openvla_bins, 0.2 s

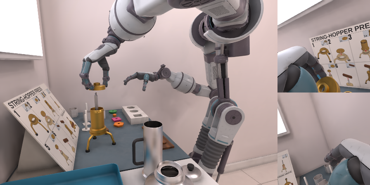R -26 -50 1120, -49 65 -58, -87 -36 33, 119, tips 21 -14 152, 30 130 154, 6 130 155. L -171 -35 682, 0 98 19, 63 -15 76, 59, tips 21 -17 153, 30 -97 154, 5 -95 154. Base. Camera 1192, -1 -98 -19

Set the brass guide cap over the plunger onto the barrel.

128 128 128 128 128 128 255 128 128 128 128 128 128 128 128 128 121 137 142 128 128 128 95 128 128 128 128 128 128 128 128 128 128 128 128
